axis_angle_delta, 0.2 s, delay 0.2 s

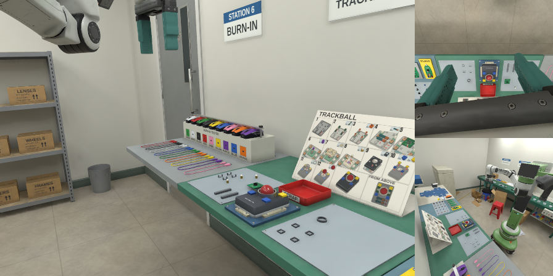R 365 -406 500, 0 0 -100, 0 100 0, 94. Base. Camera -6 -1002 440, 63 75 -22, 76 -65 -5

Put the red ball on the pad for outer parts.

position: 0.0 0.0 0.0
base: 7.6 -4.2 -5.3
